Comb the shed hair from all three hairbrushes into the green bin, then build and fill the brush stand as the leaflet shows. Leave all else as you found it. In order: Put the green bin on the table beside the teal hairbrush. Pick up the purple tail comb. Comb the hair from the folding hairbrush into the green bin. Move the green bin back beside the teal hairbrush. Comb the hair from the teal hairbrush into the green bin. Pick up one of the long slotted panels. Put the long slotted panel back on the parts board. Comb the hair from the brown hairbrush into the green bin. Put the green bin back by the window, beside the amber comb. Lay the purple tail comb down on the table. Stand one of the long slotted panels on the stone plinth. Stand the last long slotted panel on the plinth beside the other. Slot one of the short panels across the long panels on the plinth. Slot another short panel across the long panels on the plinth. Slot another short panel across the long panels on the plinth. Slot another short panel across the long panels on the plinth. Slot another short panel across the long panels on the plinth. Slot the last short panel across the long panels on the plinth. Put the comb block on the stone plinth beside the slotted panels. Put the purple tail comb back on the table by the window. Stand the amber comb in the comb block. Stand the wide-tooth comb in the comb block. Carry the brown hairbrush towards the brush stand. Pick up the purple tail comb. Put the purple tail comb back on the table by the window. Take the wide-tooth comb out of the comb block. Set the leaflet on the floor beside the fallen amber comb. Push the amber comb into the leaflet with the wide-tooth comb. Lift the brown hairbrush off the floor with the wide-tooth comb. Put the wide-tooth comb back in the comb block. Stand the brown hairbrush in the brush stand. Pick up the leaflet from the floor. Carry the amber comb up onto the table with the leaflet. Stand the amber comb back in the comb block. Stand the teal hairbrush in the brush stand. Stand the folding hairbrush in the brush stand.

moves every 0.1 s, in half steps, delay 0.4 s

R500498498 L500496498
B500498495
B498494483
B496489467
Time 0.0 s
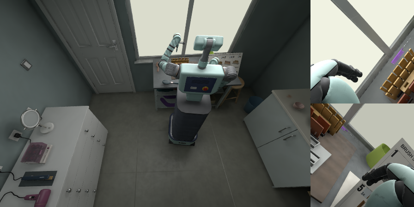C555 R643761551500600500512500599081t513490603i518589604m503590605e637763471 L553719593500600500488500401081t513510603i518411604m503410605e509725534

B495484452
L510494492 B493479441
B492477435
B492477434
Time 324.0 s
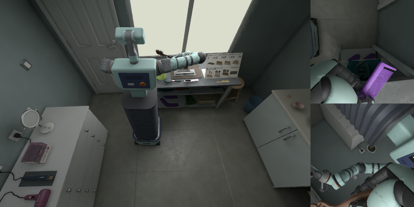C555 R524715552424506564437513424004t513529605i519544606m504548605e585669480 L454764589565527571518404520000t513468604i518459605m503458605e377720515

hold
R496496498500500502500
Rt506530485
hold
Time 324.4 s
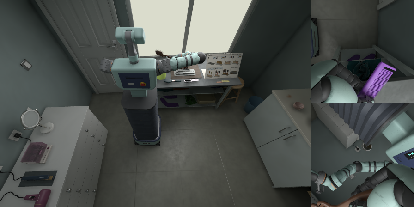C555 R524715551423506563437509423004t513529605i519544606m504548605e585669481 L454764589565527571518404520000t513468604i518459605m503458605e377720515

hold
hold
hold
R499496494
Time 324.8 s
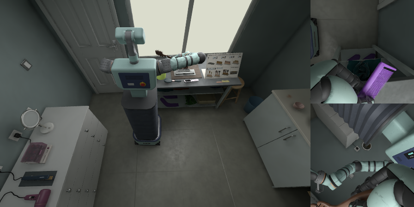C555 R524715551423506563437508423004t513529605i519544606m504548605e585670481 L454764589565527571518404520000t513468604i518459605m503458605e377720515

R503498490502500502500 L500496498498502500500
R509498485502500506500 L502496496
R515498483503500508500 L501496494498504500500
R516500481503500508500 L501496494496504498500
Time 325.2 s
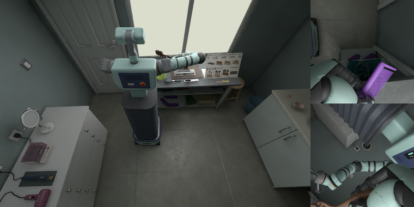C555 R524715551423506563437508423004t514530605i519545606m504548605e585670481 L454764589565527571518404520000t513468604i518459605m503458605e377720515

R514502481503498508500 L502496496496504498500
R511508483503498508500 L502496496498504500500
R509518485501500506500 L500496496498504500500
R505532490500500504500
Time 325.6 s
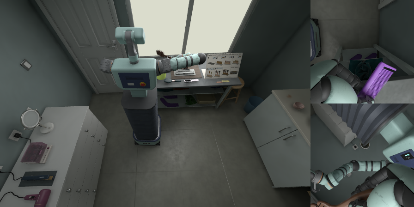C555 R527715548423502563437507423004t514530605i519545606m504548605e586670479 L455764589567528569519404522000t513468604i518459605m503458605e377719515

R501546494 L498498498
R500556498
R498560498e488540521
R496560498e486540521 L502496496
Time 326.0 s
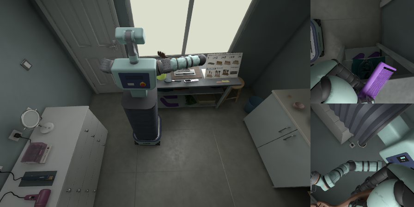C555 R530719545422497563437505422004t514530605i519545606m504548605e586672478 L455763588569530566519405523000t513468604i518459605m503458605e377719516

R496560496e485544517 L506496496
R498558496e483546515 L517498489
R498556498e481544516 L531500481
R498548498 L546498476
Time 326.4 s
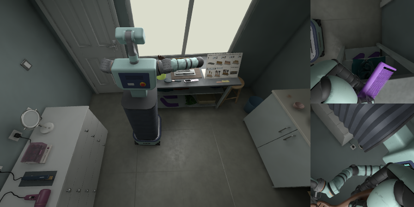C555 R530732545422496563437504422004t514530605i519545606m504548605e584680481 L455764588569530566519405523000t513468604i518459605m503458605e377719516

R498536498 L554500471
R498518498 L558500469e544514494
R498504496 L556500471e546514494
R498498496 L552500478
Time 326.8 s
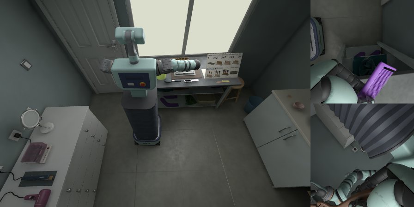C555 R530744545422496562437504422004t514530605i519545606m504548605e580690484 L459764586569530566519405523000t513468604i518459605m503458605e379720516

L547498484e539492509
L538498499e532480521
L529496514e532478521
L522496522
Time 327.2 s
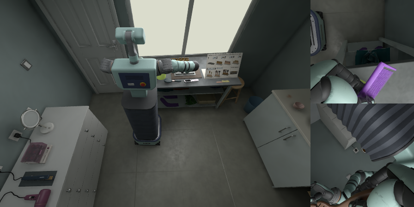C555 R530749545422497563437504422004t514530605i519545606m504548605e578694485 L474765580569530566519405523000t513468604i518459605m503458605e388722515

L520496524
R498496498 L520498524
L520496524
L518496525
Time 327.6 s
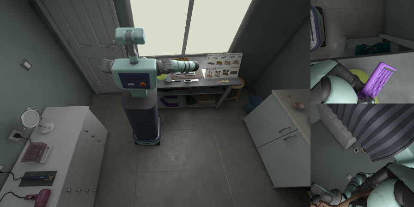C555 R530749545422497563437504422004t514530605i519545606m504548605e578694485 L482765581569530566519405523000t513468604i518459605m503458605e396720518

L518496525
R498496498498500502500 L518494525
R498496498494500504500 L516496521
R498494498487500513500 L511498513
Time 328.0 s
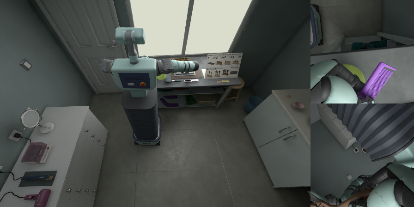C555 R530749545422497563437504422004t514530605i519545606m504548605e578694485 L487765587569530566519405523000t513468604i518459605m503458605e404716521

R500492500476500520500 L504496506
R500490502466500527500 L498496498
R498488502461500533500 L494498495
R498490500457500536500 L492498495
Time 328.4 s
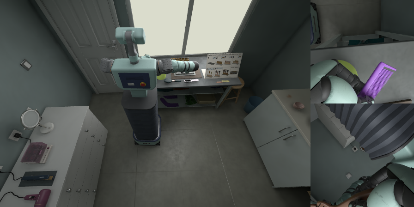C555 R530749545422497563437500422004t514530605i519545606m504548605e578695486 L491765593569530566519405523000t513468604i518459605m503458605e412711522

R500490502457500536500 L493498493
R500488502457502536500 L493498493
R500488502457502536500 L493498493
R500488502459500536500e488516503 L493498493
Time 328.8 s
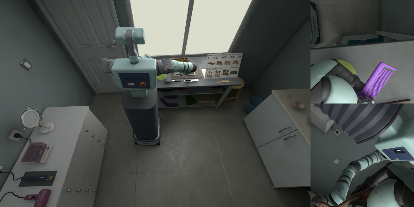C555 R531748546423497564441465427004t514530605i519545606m504548605e575700488 L491765593569530566519405523000t513468604i518459605m503458605e414710522

R500488502459500536500e490512503 L493498493
R500490502457502536500e494508499 L494498495
R500490502457502536500e500504496 L494496497
R500490500459500534500e502500498 L496496496
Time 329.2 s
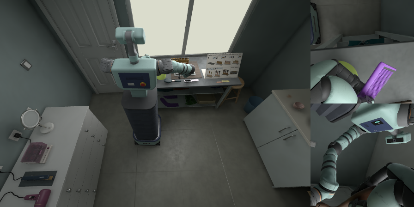C555 R532746547424498565455429445004t514530605i519545606m504548605e572705488 L490766592569530566519405523000t513468604i518459605m503458605e412711522

R502490500462500531500
R500490502472500524500
R498492500481500518500
R498494498491502509500
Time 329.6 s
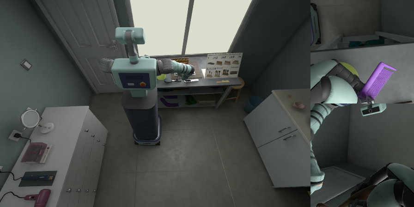C555 R532745548425499566478406473004t514530605i519545606m504548605e571706488 L489766591569530566519405523000t513468604i518459605m503458605e410712522

hold
hold
hold
hold
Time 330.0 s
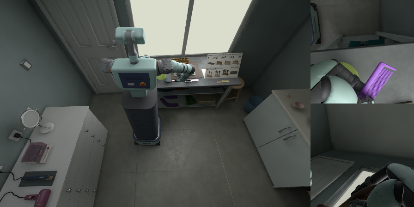C555 R533744548425499566494400492004t514530605i519545606m504548605e572705487 L489766591569530566519405523000t513468604i518459605m503458605e410712522

hold
hold
hold
hold
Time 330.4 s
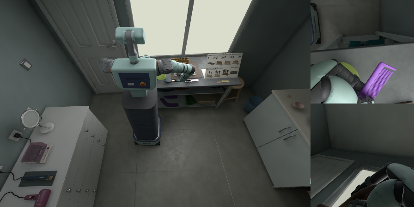C555 R533744548425499566494400493004t514530605i519545606m504548605e572705487 L489766591569530566519405523000t513468604i518459605m503458605e410712522

hold
hold
R500492498500506500500 L484490497502502504500
R502486498500514500500 L468482497505504508500e463490515
